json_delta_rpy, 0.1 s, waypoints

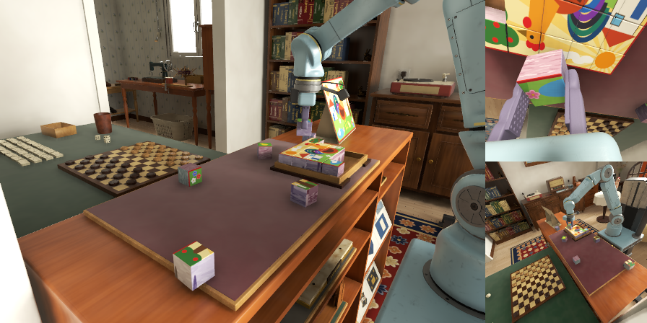R 488 -124 125, 0 1 -100, -48 88 1, 39. Base. Camera 125 609 309, 58 -74 -34, -78 -62 0

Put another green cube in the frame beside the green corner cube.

{"arm": {"position": {"x": -80.1, "y": 20.9, "z": -7.5}, "rotation": {"roll": -0.3, "pitch": 0.5, "yaw": -19.1}, "grip": 0.40}, "base": {"forward": -0.2, "left": 0.3, "turn_left": 0.0}}
